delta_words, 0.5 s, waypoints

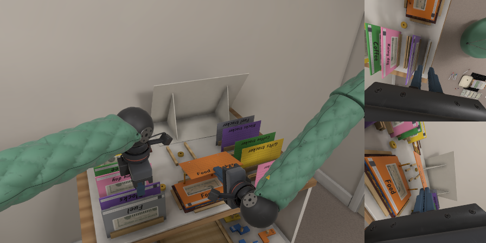R 106 565 638, -36 23 90, -9 -97 22, 0. L -117 526 529, -4 99 11, 37 11 -92, 16. Base. Camera 702, 0 52 86, 100 1 0

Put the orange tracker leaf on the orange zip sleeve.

R left 17 down 53 near 7 tipaway 8 tipleft 3 close 1 L left 21 down 18 away 1 tipnear 6 tipright 2 B500500500
